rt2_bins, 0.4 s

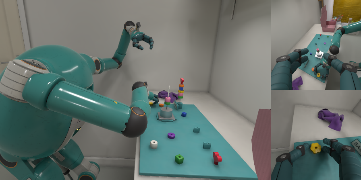R 433 289 35, 23 80 -55, 97 -12 23, 36, tips 0 -27 145, 12 27 146, -12 25 146. L 396 279 364, 51 -68 -52, -86 -46 -23, 40, tips 0 29 146, 12 -28 147, -12 -28 147. Base. Camera 441 -626 362, -11 96 -27, 99 12 2

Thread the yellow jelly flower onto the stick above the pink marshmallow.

0 128 129 125 128 128 128 206 128 131 128 128 125 128 128 125 128 128 128 128 128 128 128 174 128 128 128 128 128 128 128 128 128 128 128 128
